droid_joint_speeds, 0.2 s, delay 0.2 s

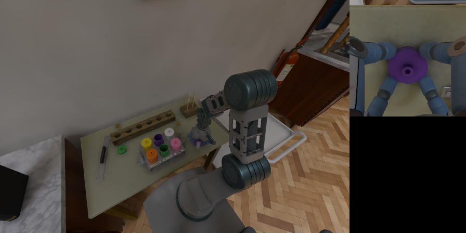R joints 98 -87 20 136 0 23 -55, 306 -214 18, 0 0 -100, 72 70 0, 52, tips 0 -35 157, 35 0 157, 0 36 158, -36 0 158. Torso joints 583. Base. Camera 8 125 752, 57 -32 -76, -49 -87 0

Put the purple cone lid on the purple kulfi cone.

[-0.11, -0.03, -0.74, -0.04, 0.00, 0.77, 0.14, 0.78, 0.000, 0.000, 0.000, 0.000, 0.000, 0.000, 0.000, 0.000, 0.000, 0.000, 0.000, 0.000, 0.000, 0.000, 0.000, 0.00]
